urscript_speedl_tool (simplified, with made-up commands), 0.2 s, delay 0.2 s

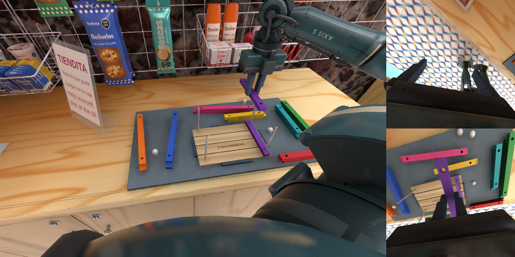R 186 292 452, 0 100 1, 99 0 16, 19. L -566 138 12, 0 100 0, 83 0 56, 110. Base. Head -34 46. Camera 474, 0 71 70, 100 0 0

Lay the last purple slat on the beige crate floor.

right: speedl(in_tool([-0.106, -0.285, 0.022, 0.00, 0.00, 0.00]), a=5)
right: rq_move(255)
left: speedl(in_tool([0.000, 0.000, 0.000, 0.00, 0.00, 0.00]), a=5)
left: rq_move(0)
set_base([0.000, 0.000, 0.00])
set_head([0.00, 0.00])
